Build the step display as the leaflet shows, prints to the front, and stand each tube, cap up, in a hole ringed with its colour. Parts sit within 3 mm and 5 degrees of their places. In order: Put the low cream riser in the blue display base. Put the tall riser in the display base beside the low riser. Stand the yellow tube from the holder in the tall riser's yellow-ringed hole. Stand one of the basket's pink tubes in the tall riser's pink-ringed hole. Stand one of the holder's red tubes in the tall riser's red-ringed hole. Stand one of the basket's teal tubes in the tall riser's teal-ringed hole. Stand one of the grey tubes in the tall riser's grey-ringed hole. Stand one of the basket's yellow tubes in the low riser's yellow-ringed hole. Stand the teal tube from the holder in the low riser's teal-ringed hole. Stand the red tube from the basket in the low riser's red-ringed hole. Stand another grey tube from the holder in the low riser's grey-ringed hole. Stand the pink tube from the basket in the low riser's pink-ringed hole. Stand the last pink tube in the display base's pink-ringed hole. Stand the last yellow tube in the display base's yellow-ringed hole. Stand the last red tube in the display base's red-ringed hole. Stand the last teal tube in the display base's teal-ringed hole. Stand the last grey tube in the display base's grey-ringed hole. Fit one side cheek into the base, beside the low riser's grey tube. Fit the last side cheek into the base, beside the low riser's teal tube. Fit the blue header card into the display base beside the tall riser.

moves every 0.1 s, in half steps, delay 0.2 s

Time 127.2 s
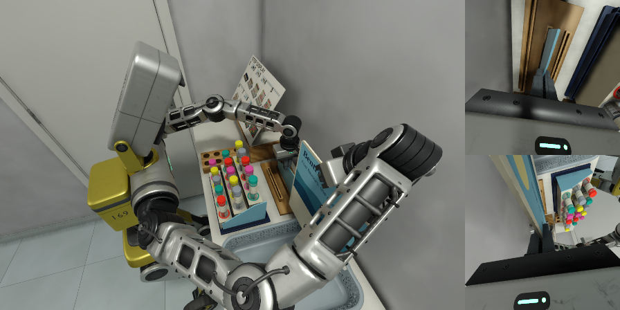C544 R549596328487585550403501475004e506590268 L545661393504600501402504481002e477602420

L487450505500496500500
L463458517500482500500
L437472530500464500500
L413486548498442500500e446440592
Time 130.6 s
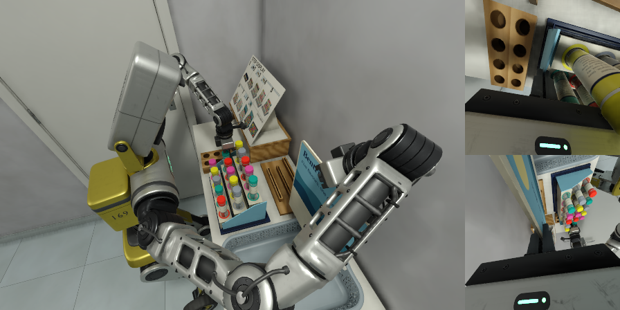C544 R548596328487585550403501475004e506591268 L483664415500600500524500403016e439578462

L500496502
R494500510 L499484504
R485502524 L496468509500502500500
R471504548 L492446516497514495500
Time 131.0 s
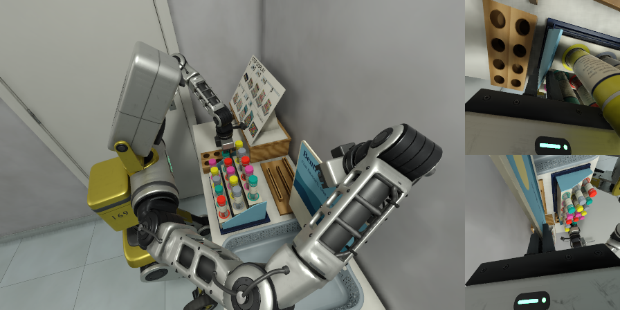C544 R548596328487585550403501475004e506591268 L483663415500600500524500403016e438577463

R458504572 L489424523493532487500
R447500594502500501500e504486516 L488414528486556479500e407514548
R442496605e507478527 L487412530483578471500e398536552
R441496610e512476538 L483414533482588467500e399556550
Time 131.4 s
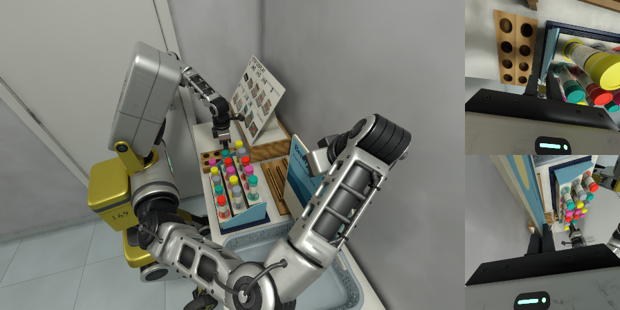C544 R541597341487585551403501475004e507589270 L482650419506600495507495400016e424578470

R441496611502500500500e512476547 L478416536482588467500
R442496607e511474551 L471422542482588467500
R442498599e509474553 L466428547482590467500
R444514582e507482544 L462436553482588467500
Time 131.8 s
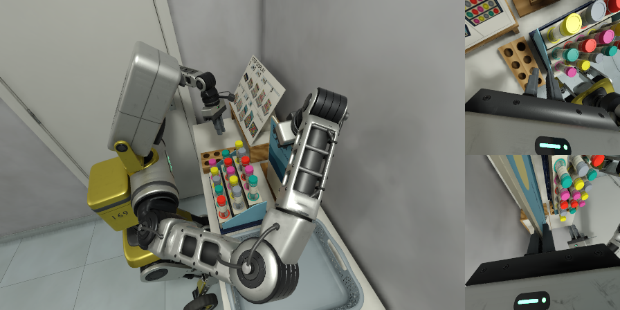C544 R529597365487585552403501475004e509584280 L478631426520594472444488418016e403591479

R448534564e506492532 L460448555482582469500
R453550553498500500500 L463472550488558478500
R458554547 L471496542493530489500
R468540537498500500500 L484516527
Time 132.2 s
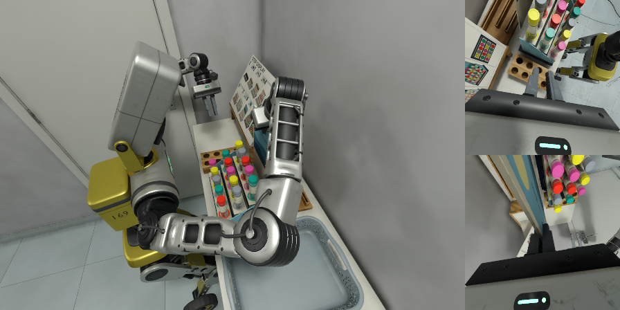C544 R517601382487585552403501475004e511581288 L469618438516584448405498468016e395600482

R480522526 L495524512
L499518502502502501500
R499502502
hold
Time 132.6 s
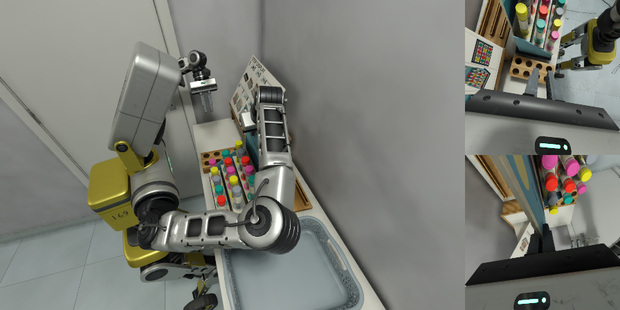C544 R511609389487585551403500475004e512581292 L466621443514582445403500476016e392604482

L500500500
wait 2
R500500502
R501500504
R501506504
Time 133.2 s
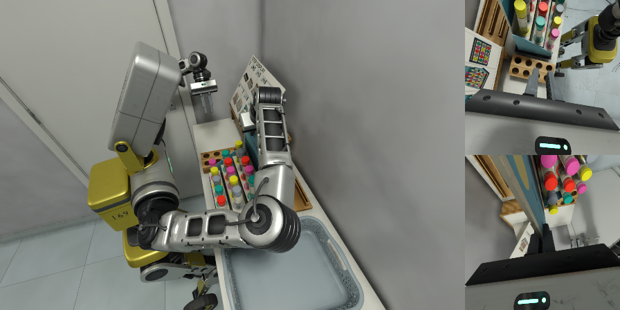C544 R511609389487585551403500475004e512582292 L466622443513583445403500476016e392603482

R500512502
hold
R500502500
hold
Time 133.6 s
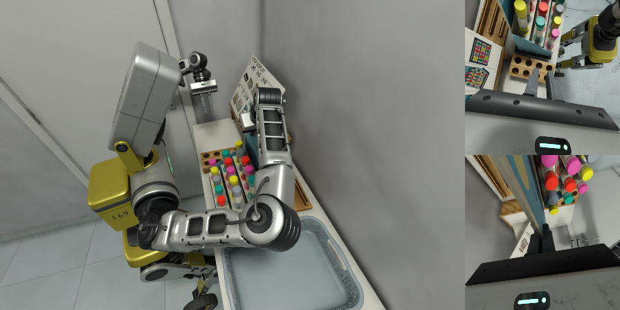C544 R511611390487585551403500475004e512582293 L466622443513583445403500476016e392603482

hold
R500512500
R500526500500498500500
R500534500500496500500
R500530500500496500500
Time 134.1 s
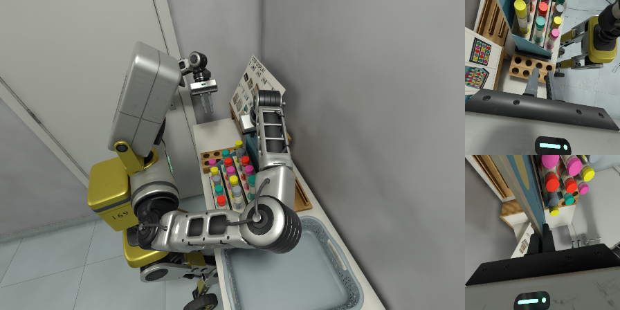C544 R511613390488585551403501475004e513583292 L466621443513583446403500476016e392603482

R500516500500494500500
hold
hold
hold
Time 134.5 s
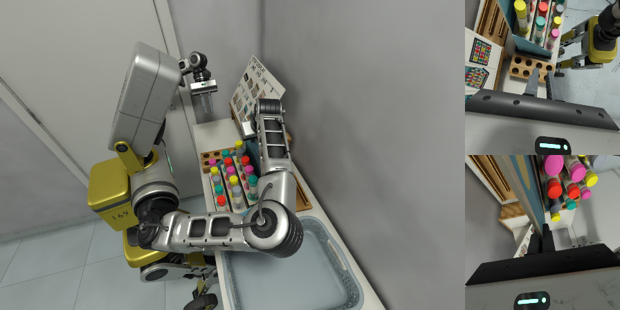C544 R511617390487585551403501474004e514585292 L466622443513583445403500476016e392603482

hold
R498500500500498500526
hold
hold
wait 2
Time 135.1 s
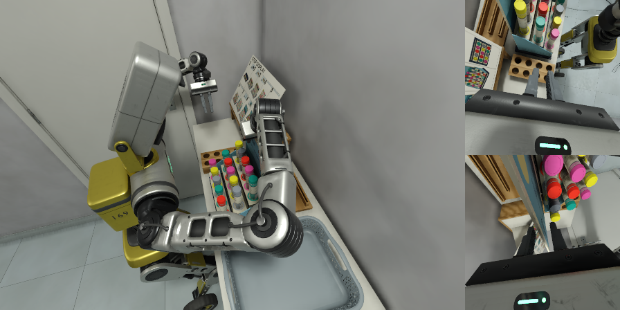C544 R511617390487585551404501474030e514585292 L466622443513583445403500476016e392603482

hold
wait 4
R500500500500500500470
hold
hold
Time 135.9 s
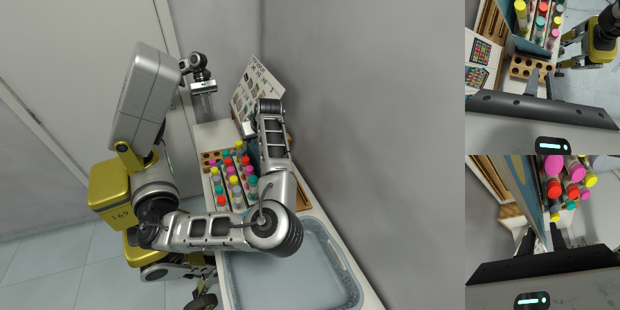C544 R511617390486585551404501473025e514585292 L466622443513583445403500476016e392603482

hold
hold
hold
R500500498500498500526
hold
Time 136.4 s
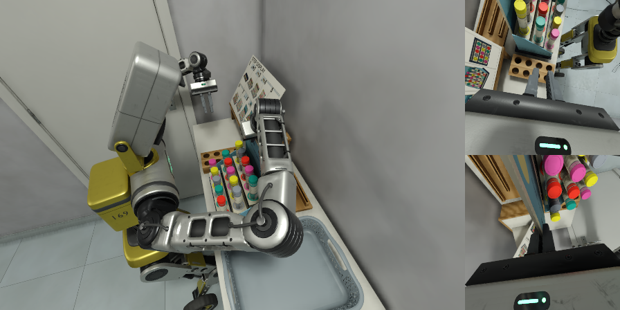C544 R511617390487585551403501474004e514585292 L466622443513583445403500476016e392603482

R500500500
hold
hold
hold
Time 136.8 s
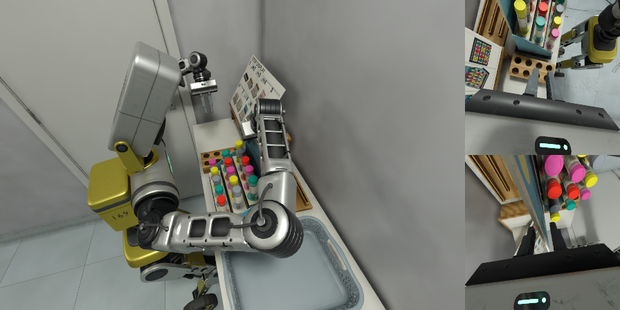C544 R511617390487585551404501473030e514585292 L466622443513583445403500476016e392603482

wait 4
R502488493500500500540 L500500500500500500540
R504474484500500500540 L500500500500500500540
R507456471500500500540e487484483 L500500500500500500540
R507442461500500500515 L500500500500500500540
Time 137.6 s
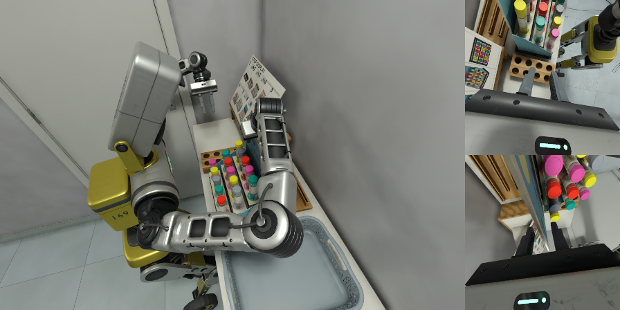C544 R511615388486585551404501473065e513585291 L466622443513583445403500476056e392603482

R498440443 L500500500500498500540
R487448421
R469462401
R457476387
